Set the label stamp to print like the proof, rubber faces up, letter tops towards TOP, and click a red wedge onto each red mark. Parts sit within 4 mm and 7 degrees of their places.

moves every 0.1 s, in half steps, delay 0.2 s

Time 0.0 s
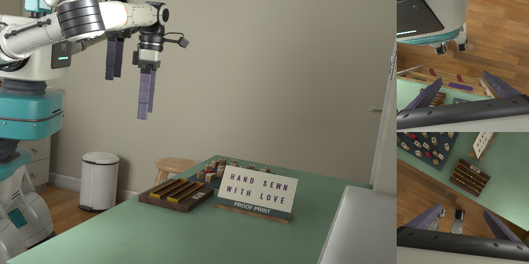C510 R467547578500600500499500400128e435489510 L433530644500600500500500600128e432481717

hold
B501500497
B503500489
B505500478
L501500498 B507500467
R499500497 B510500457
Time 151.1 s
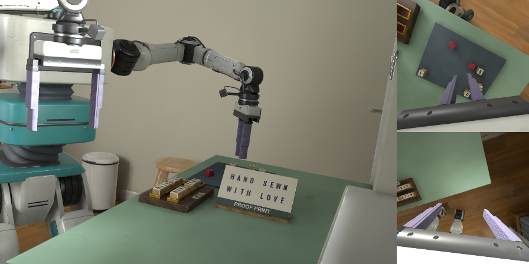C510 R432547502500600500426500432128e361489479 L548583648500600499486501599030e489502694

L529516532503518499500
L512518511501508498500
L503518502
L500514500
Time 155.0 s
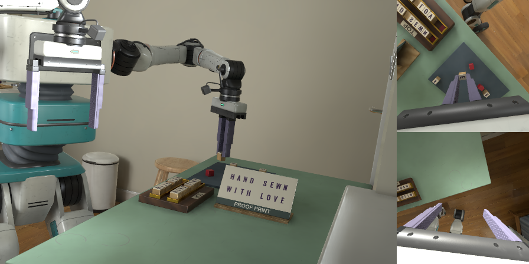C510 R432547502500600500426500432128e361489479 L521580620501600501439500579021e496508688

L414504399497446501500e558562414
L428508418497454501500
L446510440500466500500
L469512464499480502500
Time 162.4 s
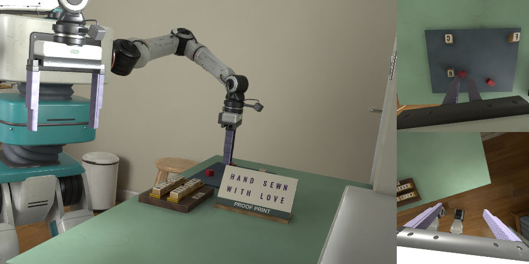C510 R432547502500600500426500432128e361489479 L533589651501600500474500403021e480494699

L461470435501556503500
L447486414502576501500
L439496404500584500500
L437500400499588502500
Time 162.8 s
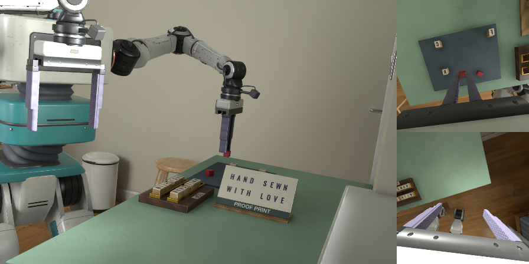C510 R432547502500600500426500432128e361489479 L526580640500600500444500417021e483496697

L437500397499588502500
L438500398499588502500
L437502400499588502500
L439506404499584502500
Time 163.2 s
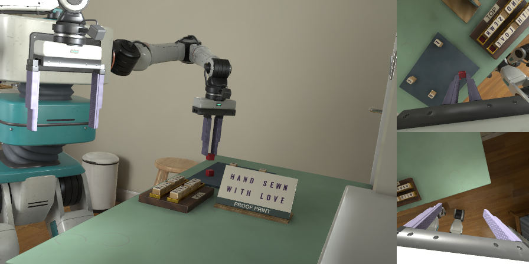C510 R432547502500600500426500432128e361489479 L514579620500600501407500463021e492503692

L452508422499568502500e551562424
L464510442499550502500
L479512467498530499500
L490514486498512499500
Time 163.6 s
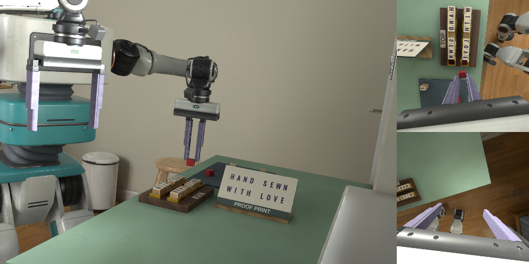C510 R432547502500600500427500432128e361489479 L500581599500600500404500528021e508521672

L498514496
L498512499499500502500
L500508500
L502504501
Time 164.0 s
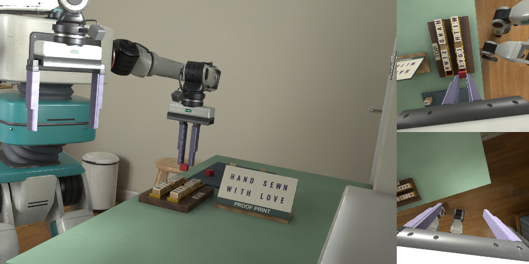C510 R432547502500600500427500432128e361489479 L498584596500600500407500537021e508523670

hold
hold
L500510500
L499520502
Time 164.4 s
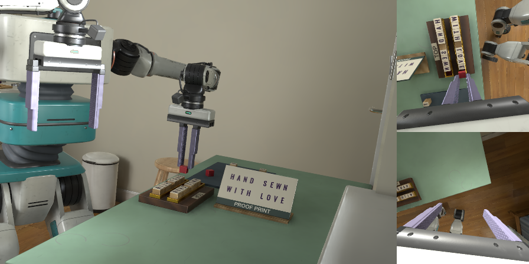C510 R432547502500600500426500432128e361489479 L498584596500600500407500537021e508523670

L498524499
L498522499501500498500
L499520497
L501516498
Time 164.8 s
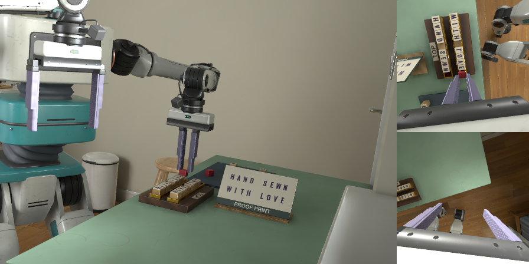C510 R432547502500600500426500432128e361489479 L498589596500600500407500537021e508524670

L500514500
L500512500
hold
L500506500
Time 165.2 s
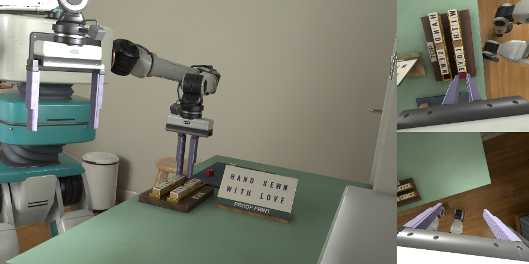C510 R432547502500600500426500432128e361489479 L498592596500600500407500537021e508525670

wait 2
L500510500
L500516500
L500520500
L500526500
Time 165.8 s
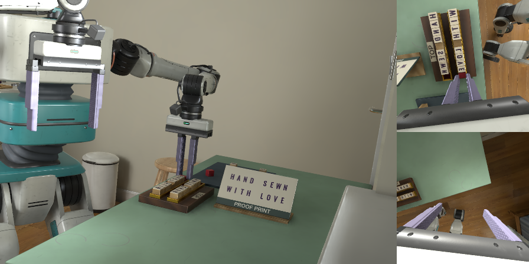C510 R432547502500600500427500432128e361489479 L498592596501600500407501537021e508525670

L500528500
L500528500
hold
L500524500
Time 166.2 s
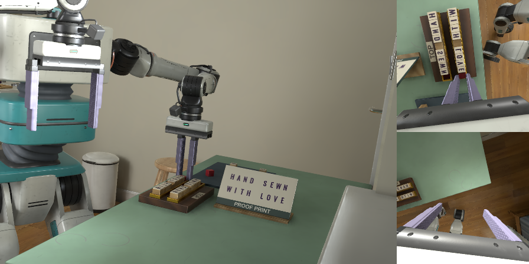C510 R432547502500600500427500432128e361489479 L498593596501600499407501537021e508525670

L500514500
L500504500
L500496500
L500492500
L500490500
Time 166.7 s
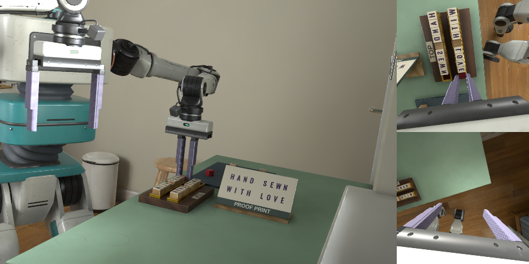C510 R432547502500600500426500432128e361489479 L498593596500600500407500537021e508525670

hold
L500494500
L500494500
hold
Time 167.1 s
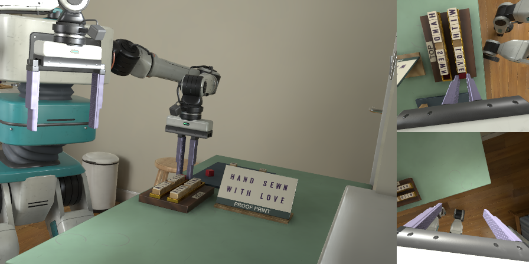C510 R432547502500600500426500432128e361489479 L498592596501600501407500537021e508525670

hold
L500500500
L500502500499500502510
L500500500499500502509
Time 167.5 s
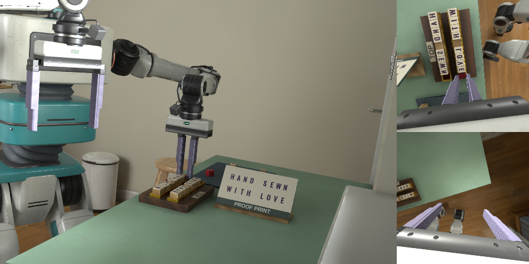C510 R432547502500600500427500432128e361489479 L498592596501600501407500537021e508525670

hold
hold
L498498499
L500488500
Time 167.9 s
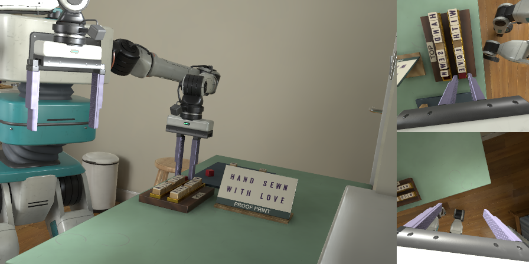C510 R432547502500600500427500432128e361489479 L498592596500600500407500537031e508525670

L499474502500498500500
L503462507500494500500
L507460514500488500500
L520474538500472500500
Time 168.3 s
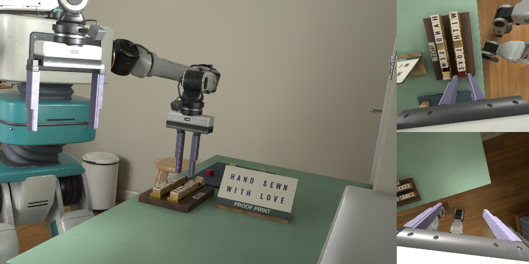C510 R432547502500600500426500432128e361489479 L498587596500600500406500535030e508523671

L531492562500454500500
L541500583502438501500
L548500593500428500500
L549502596500426500500e429424570
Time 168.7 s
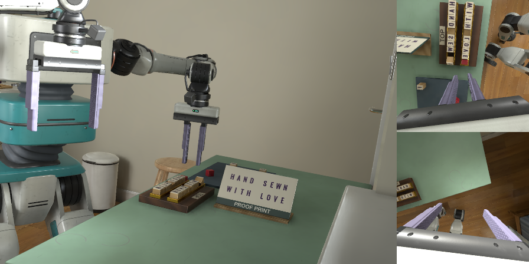C510 R432547502500600500426500432128e361489479 L505583609500600500400500503030e500512683

L546504593500428500500
L540508577500440500500
L530514559501456498500
L517516533501476498500
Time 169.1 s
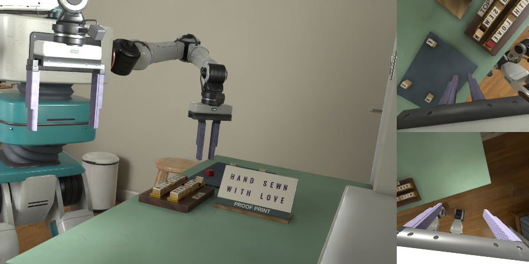C510 R432547502500600500426500432128e361489479 L515584628500600500412500452030e486498695

L505516513502492501500
L502516504502498501500
L500516500
L500512500
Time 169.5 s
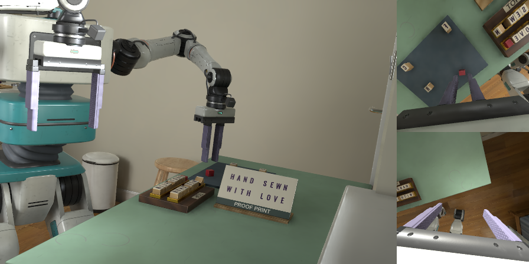C510 R432547502500600500426500432128e361489479 L517588633500600500419500442030e485496696

L500506500
L500502500
hold
hold
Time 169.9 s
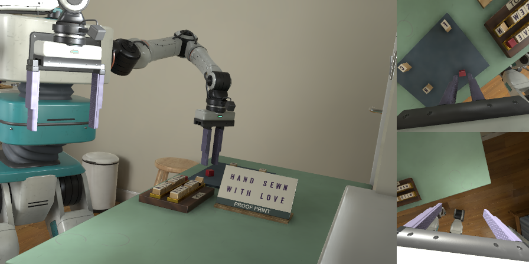C510 R432547502500600500426500432128e361489479 L517590633500600500418500442030e485496696

L502510501
L503520502
L502526501498500499500
L501526498
L500516500
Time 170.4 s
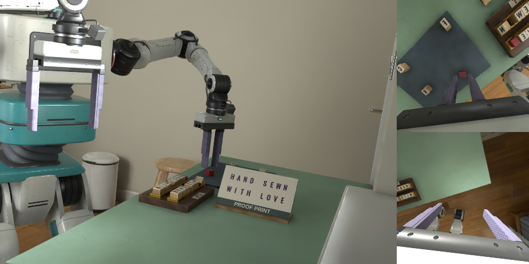C510 R432547502500600500427500432128e361489479 L517593633500600500418500442030e486497695

hold
hold
L501500498500500500470
L501500498
hold
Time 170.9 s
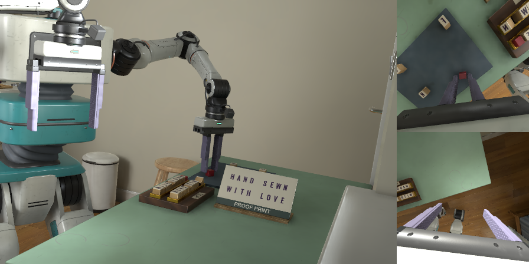C510 R432547502500600500426500432128e361489479 L517595633500600500418500442030e487497695

L500500500
hold
hold
hold
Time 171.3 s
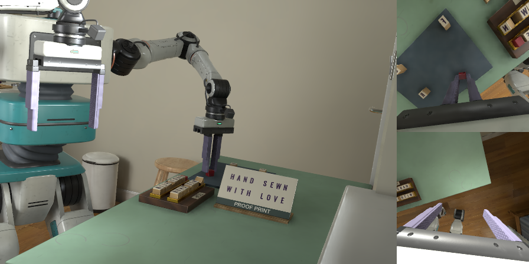C510 R432547502500600500426500432128e361489479 L518595633500600500418500442021e487498695

hold
L500488500
L500474500
L498460499500502500500
L499450494500504500500
L494448477502516501500
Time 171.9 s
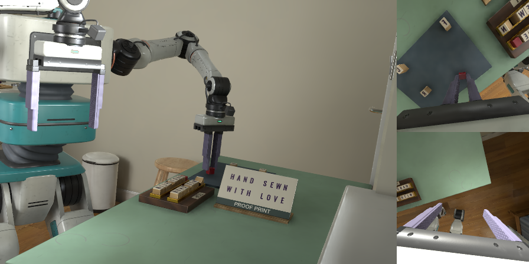C510 R432547502500600500426500432128e361489479 L517592633500600500418500442021e485496696

L490454450502534501500
L485472418500556500500
L480488390500572500500
L477498376500582500500
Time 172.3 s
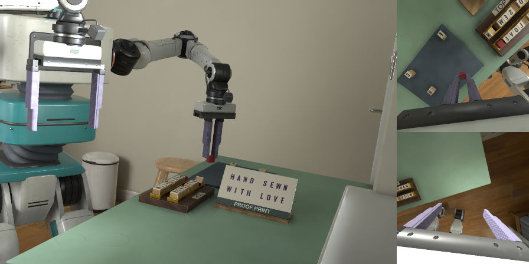C510 R432547502500600500426500432128e361489479 L516581625500600500409500459021e491501692

L477504376500582500500
L481508396500568500500
L486510421498552499500e535550422
L490512454497530501500e516520458
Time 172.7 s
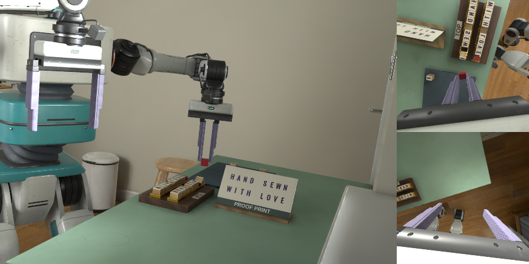C510 R432547502500600500426500432128e361489479 L511581599500600501402500518021e508523671

L495512482499512502500
L498514496
L500512500
L502508501
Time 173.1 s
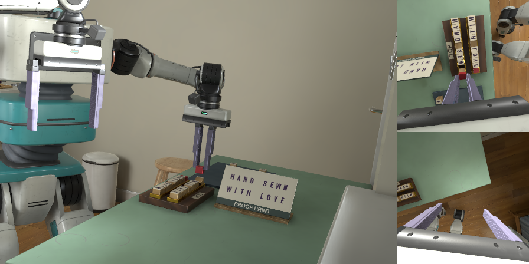C510 R432547502500600500427500432128e361489479 L509583590500600500407500537021e510526665

L502506501
hold
hold
hold
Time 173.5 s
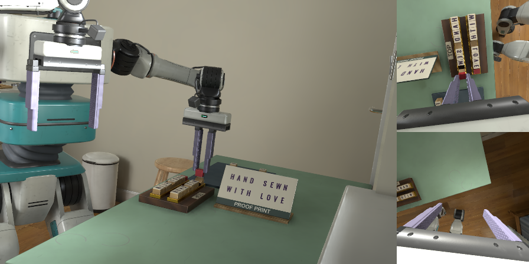C510 R432547502500600500427500432128e361489479 L509585590500600500407500537021e510526665

L500494500
L501488503
L506484516
L513484538
L525494570500500500500
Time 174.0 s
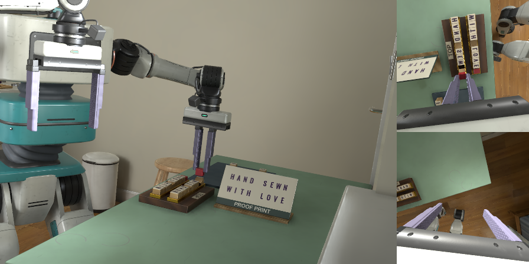C510 R432547502500600500426500432128e361489479 L510583591500600500407500537021e510525667

L536504597
L536508597
L530512581
L519516551
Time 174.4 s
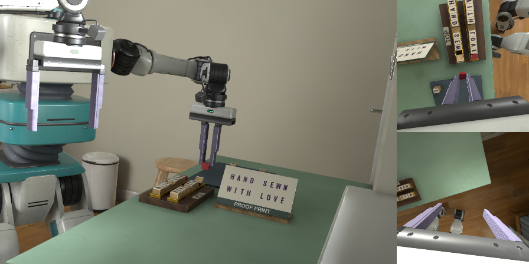C510 R432547502500600500427500432128e361489479 L516583608500600500407500537021e500512684

L509518523
L501518506501500498500
L500516500
L498510499
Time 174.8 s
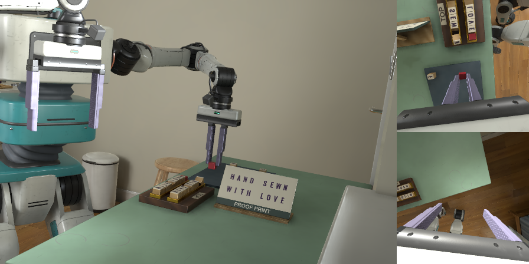C510 R432547502500600500426500432128e361489479 L520586617500600500407500537021e496507688

L501508498
L501516498
L500524500
L499526502
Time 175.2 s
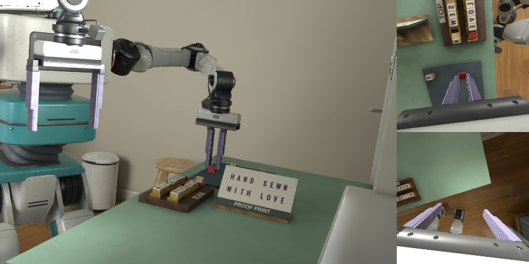C510 R432547502500600500426500432128e361489479 L520589617501600500407500537021e497508687

L500524500
L500518500
L500512500
L500506500
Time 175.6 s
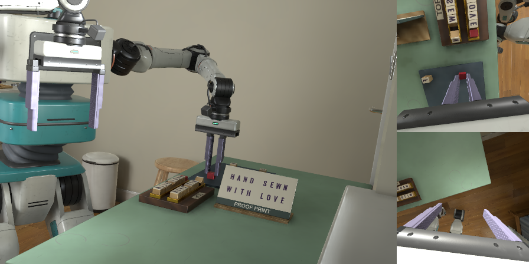C510 R432547502500600500427500432128e361489479 L519594617500600500407500537021e498509687

hold
hold
L500500500500500500510
L500500500500500500509
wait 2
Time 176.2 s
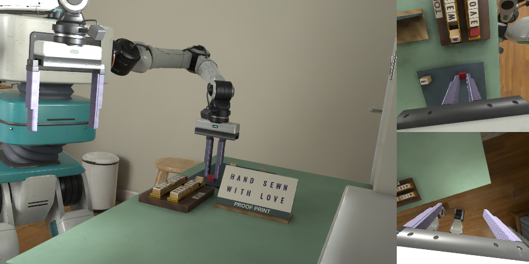C510 R432547502500600500426500432128e361489479 L519595617501600500407500537021e498509686

hold
hold
hold
L500492500
L500480500
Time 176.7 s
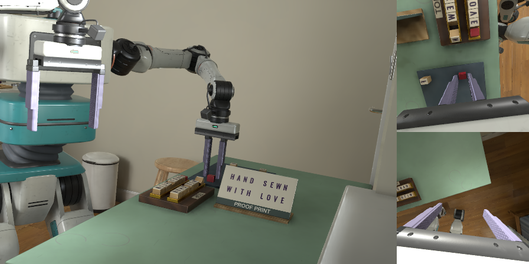C510 R432547502500600500426500432128e361489479 L519595617501600500407500537030e498509686

L500466500
L500458500
L499458497496500502500
L497464493492500504500
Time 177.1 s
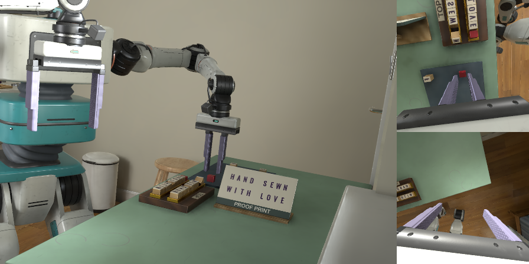C510 R432547502500600500426500432128e361489479 L519589617501600500407501537030e497507687

L494478484483500508500
L489488473471500512500e475478519
L486494464460500516500e468478526
L485496458453502519500
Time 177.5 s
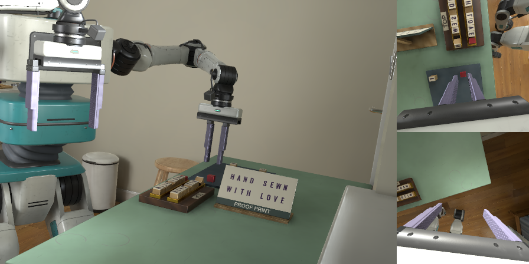C510 R432547502500600500426500432128e361489479 L518583614495599487407500537030e493503691

L485494458452502518500
L485492458452500518500
L485492458451500520500
L486492459451500520500
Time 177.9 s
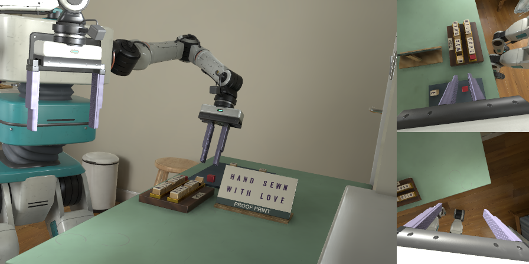C510 R432547502500600500426500432128e361489479 L514582604481586453407500538030e487500695

L487492462453500519500
L487496462454500518500
L488502468461500515500
L491508477471500512500
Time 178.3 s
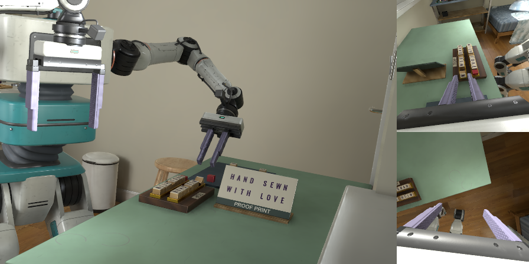C510 R432547502500600500426500432128e361489479 L511581596470561426407500537030e488504695

L496516488484500506500
L498520496
L498520499497500501500
L498520499
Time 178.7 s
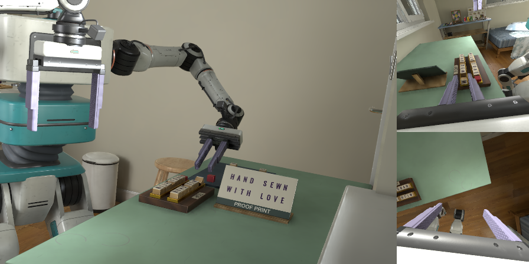C510 R432547502500600500426500432128e361489479 L511584593467548419407500537030e491508693

L500516500
L500508500
L500504500
hold
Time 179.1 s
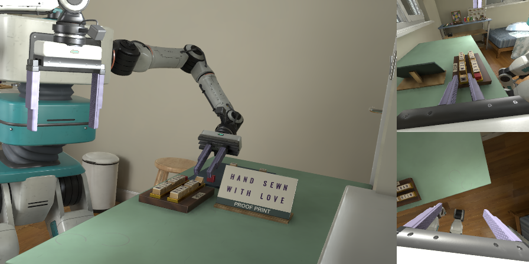C510 R432547502500600500426500432128e361489479 L510587593467547418407500537030e493509692

hold
hold
L496502495
L495506489501502498500
L495510487
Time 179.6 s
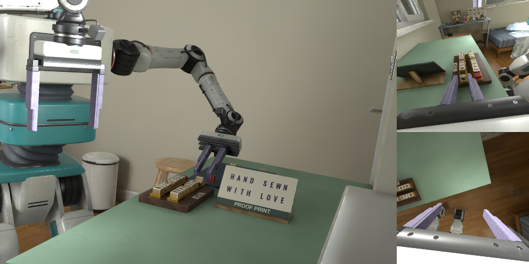C510 R432547502500600500426500432128e361489479 L510588592467547418407500537030e493509691

L495510487
L493508486
L495506489
L499504494
